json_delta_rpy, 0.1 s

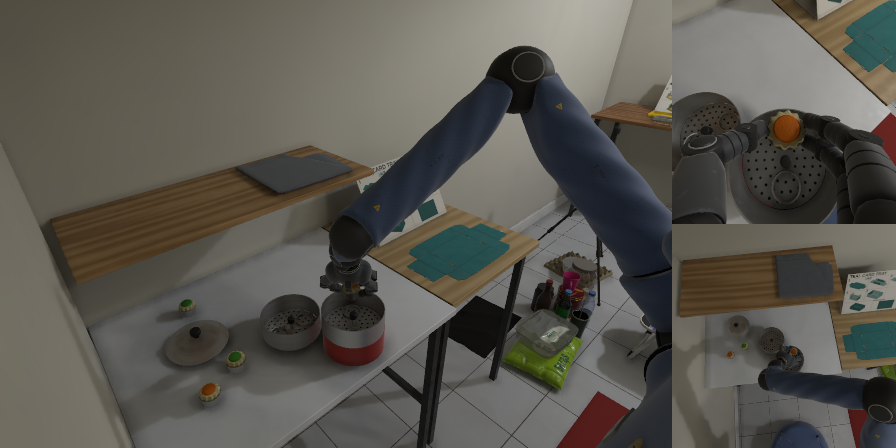R 776 -108 167, 36 -42 -83, -75 -66 1, 42, tips 0 -32 176, 15 32 178, -15 32 178. Base. Camera 198 529 851, 61 -62 -49, -73 -68 -3

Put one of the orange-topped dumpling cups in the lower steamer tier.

{"arm": {"position": {"x": 0.0, "y": 0.0, "z": -1.9}, "grip": 0.17}}
